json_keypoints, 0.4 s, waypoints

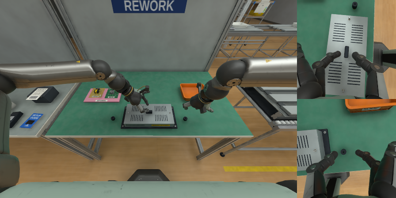R 477 -253 117, 34 -4 -94, -2 -100 4, 44, tips 0 -31 145, 23 100 131, 0 30 147, -23 102 129. L 488 10 115, 4 -56 -83, -100 -2 -3, 27, tips 0 23 145, 23 -103 129, 0 -22 147, -23 -103 129. Base. Head 0 48. Camera 133 0 579, 67 0 -75, 0 -100 0
{"right": {"points": [436.4, -247.9, 229.7, 477.8, -220.8, 115.8, 476.9, -284.5, 118.2], "thumb": [0.0, -31.2, 145.1], "index": [23.0, 100.1, 131.4], "middle": [0.0, 30.3, 147.0], "ring": [-23.0, 102.4, 129.2]}, "left": {"points": [483.4, 76.8, 214.1, 463.9, 9.3, 114.0, 511.3, 10.4, 115.3], "thumb": [0.0, 23.2, 144.7], "index": [23.0, -102.6, 129.1], "middle": [0.0, -21.9, 146.7], "ring": [-23.0, -102.7, 128.9]}, "base": [0.0, 0.0, 0.000], "head": [0.000, 0.838]}

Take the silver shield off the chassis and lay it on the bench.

{"right": {"points": [436.5, -247.9, 229.6, 477.9, -220.7, 115.7, 477.0, -284.7, 118.1], "thumb": [0.0, -31.4, 145.0], "index": [23.0, 103.2, 128.4], "middle": [0.0, 30.4, 146.9], "ring": [-23.0, 103.1, 129.4]}, "left": {"points": [484.9, 67.7, 174.0, 465.4, 0.2, 73.9, 513.1, 1.3, 75.2], "thumb": [0.0, 23.6, 144.8], "index": [23.0, -102.4, 129.3], "middle": [0.0, -22.4, 146.1], "ring": [-23.0, -102.8, 128.8]}, "base": [0.0, 0.1, 0.000]}
